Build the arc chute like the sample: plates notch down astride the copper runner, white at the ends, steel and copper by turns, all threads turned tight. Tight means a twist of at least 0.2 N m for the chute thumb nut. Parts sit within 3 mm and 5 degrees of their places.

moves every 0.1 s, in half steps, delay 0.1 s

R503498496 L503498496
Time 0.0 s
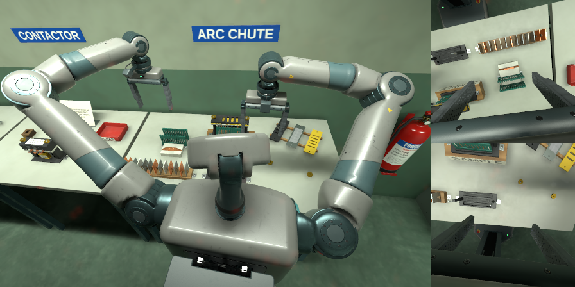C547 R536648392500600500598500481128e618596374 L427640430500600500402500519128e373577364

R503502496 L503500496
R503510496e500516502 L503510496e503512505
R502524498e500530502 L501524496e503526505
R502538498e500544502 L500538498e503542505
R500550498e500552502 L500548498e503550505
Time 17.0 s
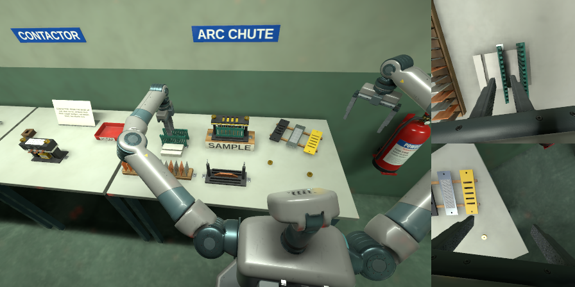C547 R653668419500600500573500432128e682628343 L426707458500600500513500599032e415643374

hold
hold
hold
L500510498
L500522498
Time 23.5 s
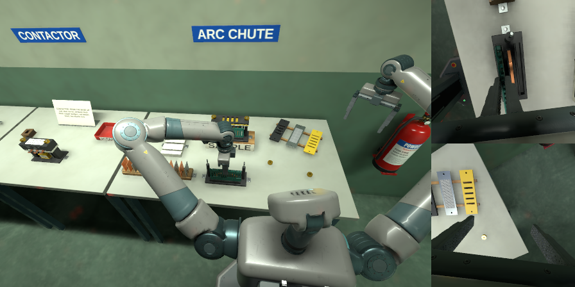C547 R653668419500600500573500432128e681628344 L501713392500600500513500599009e424620365

L496512497
L496510497
L498508500
L498506500
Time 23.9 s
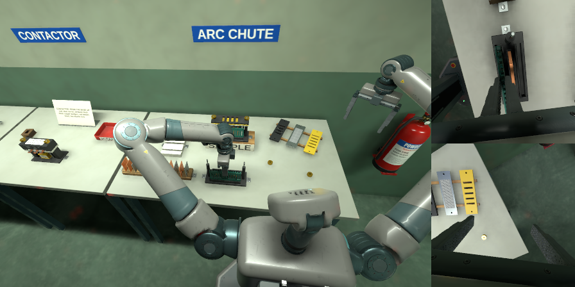C547 R653668419500600500573500432128e682628344 L500715392500600500513500599009e424621366

L498504498
hold
hold
L498502498500500500510
hold
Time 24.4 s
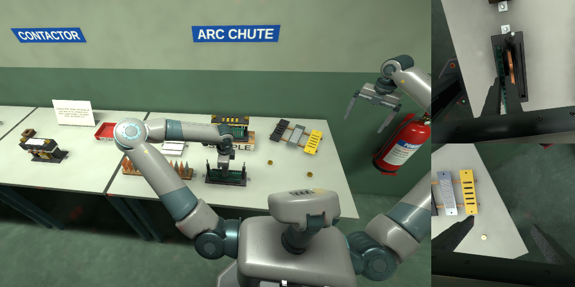C547 R653668419500600500573500432128e682628344 L500716392500600501513500599011e424621366

hold
hold
L500488498
L500470498
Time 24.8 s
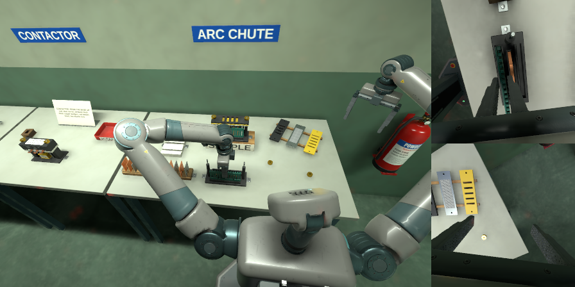C547 R653668420500600500573500432128e682628344 L500716392500600500513500599019e424621366

L498442500
L493412505
L477400523e484488467
L455406548e477504477
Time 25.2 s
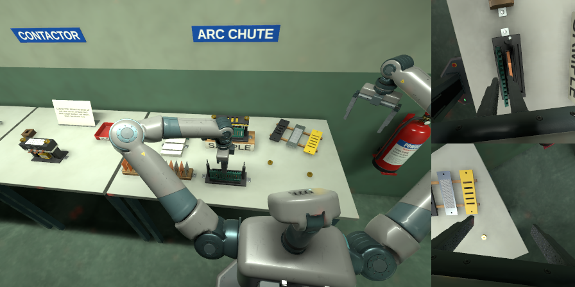C547 R653668419500600500573500432128e682628344 L499703393500600501513499599019e422618360

L433434571498500502512e471522490
L419464589
L411488596500500502500
L409498600
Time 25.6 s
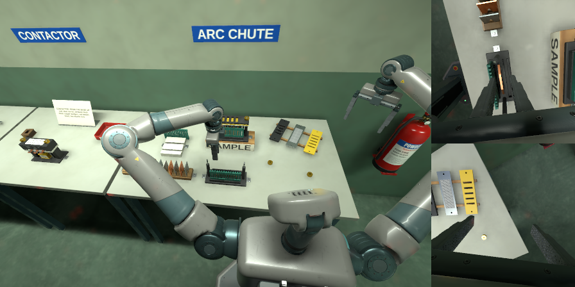C547 R653668420500600500573500432128e681628344 L486694408500600499513501599031e417623359

L407500600
L407502600
L409502600
L409502600
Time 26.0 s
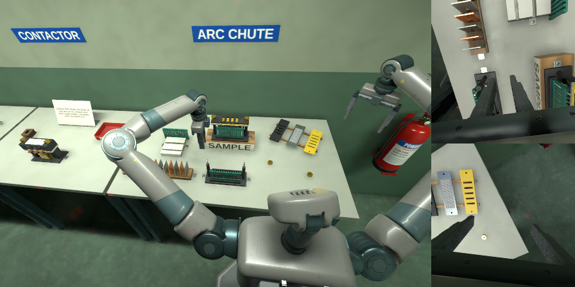C547 R653668419500600500573500432128e682628343 L470694426500600499513501599031e414629362

L409502602
L409502600
L409502600
L409500600
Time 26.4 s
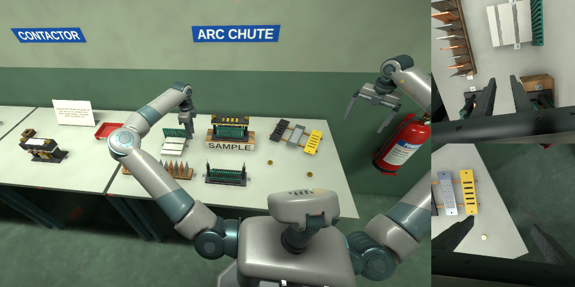C547 R653668420500600500573500432128e682628343 L454695443500600499513501599031e416632367

L409500602
L409500602
L413510599
L418524593
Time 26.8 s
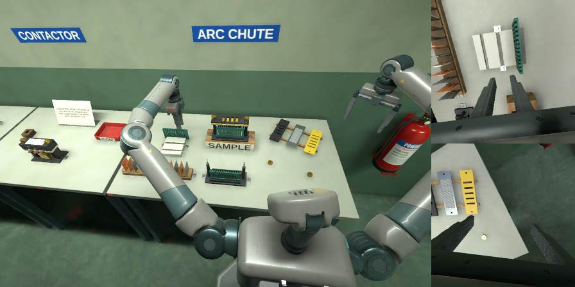C547 R653668420500600500573500432128e682628343 L437695461501600499513501599031e423636378

L433542575
L454558550
L476560525
L491550509
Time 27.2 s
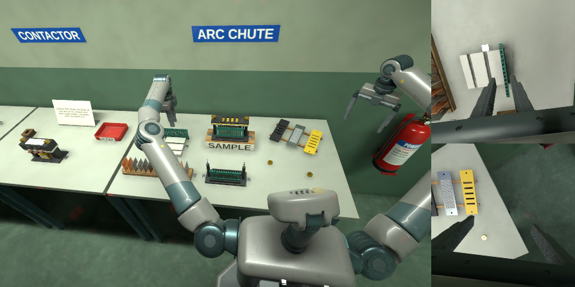C547 R653668420500600500573500432128e682628343 L428704472500600499513501599031e429643387

L498530502502500500500
L500514498
hold
hold
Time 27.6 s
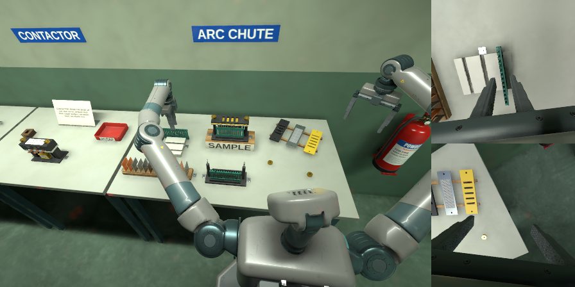C547 R653668419500600500573500432128e682628343 L428708472500600500513500599031e428645387

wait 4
L503498496
hold
hold
hold
L500508498
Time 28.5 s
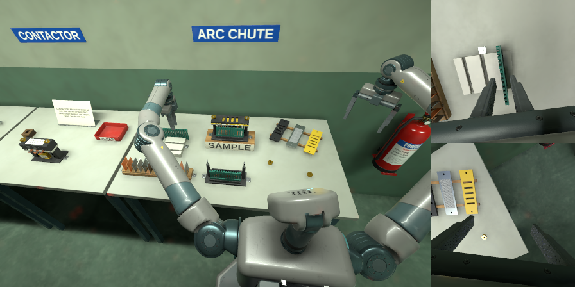C547 R653668419500600500573500432128e682628343 L428708472500600500513500599031e427645387

L500520498
L501534496
L501538496
L501534496
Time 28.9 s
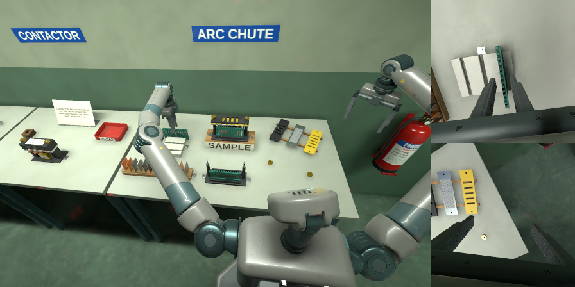C547 R653668420500600500573500432128e682628343 L428713472500600500513500599031e426647386

L500524498
L500514498
hold
hold
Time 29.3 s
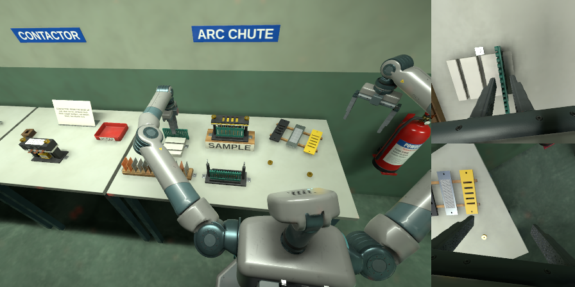C547 R653668420500600500573500432128e682628343 L428717472500600500513500599031e425648387

L501496496500500500475
hold
hold
hold
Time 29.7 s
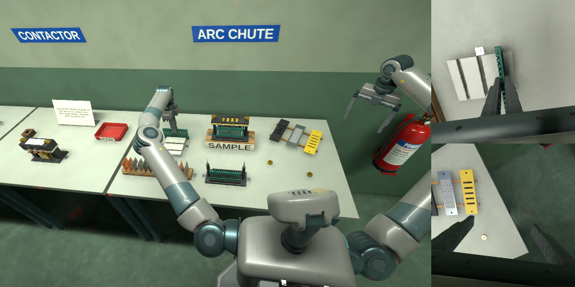C547 R653668420500600500573500432128e682628343 L428717472500600500513500599009e425648387

L502496498
L502488498502500500497
L502478498
L501470496
L503466494500500500500
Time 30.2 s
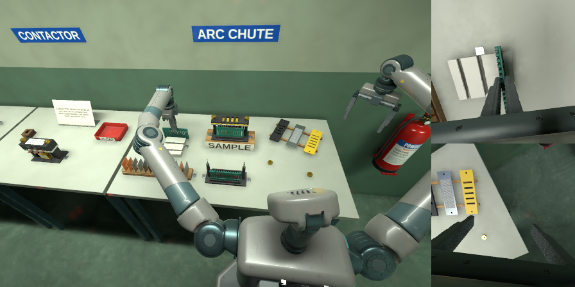C547 R653668420500600500573500432128e682628343 L428714472500600500513500599009e426647386

L510466489
L521466479
L547474454
L568484431
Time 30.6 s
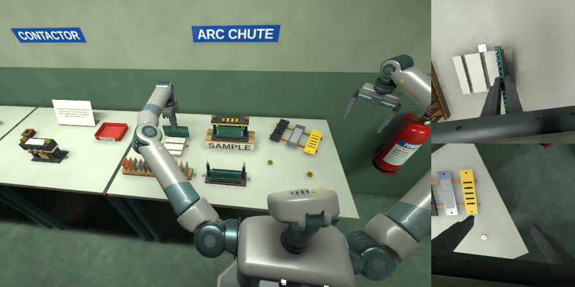C547 R653668420500600500573500432128e682628343 L431709469500600500513500599009e424644383

L587492415
L592494410e464482456
L596496409
L596496409
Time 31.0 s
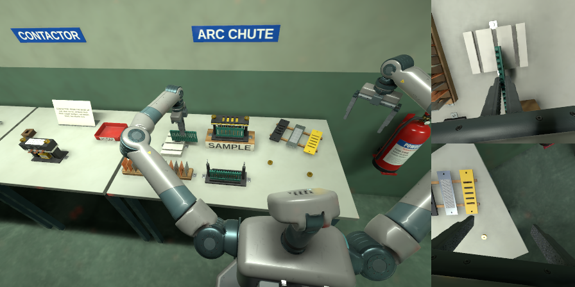C547 R653668419500600500573500432128e682628343 L447708454499600501513499599009e417639374

L596496409
L596496407
L598496407
L598496409
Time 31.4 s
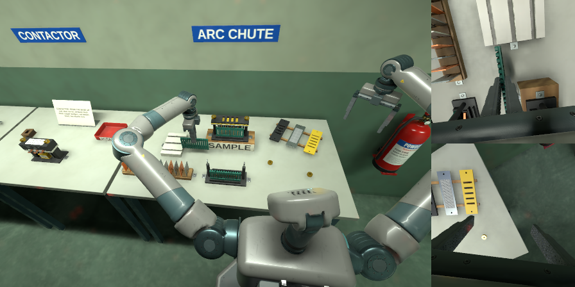C547 R653668419500600500573500432128e682628343 L464708439499600501513499599009e415635369

L596496409
L596496409
L596496407e524474503
L596496409
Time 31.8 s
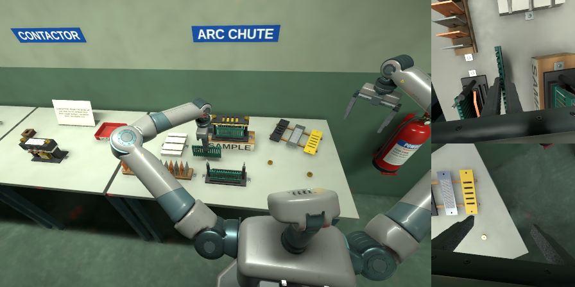C547 R653668419500600500573500432128e682628344 L481708423499600501513499599009e417629367

L593496412
L589496418
L577498428
L561502442
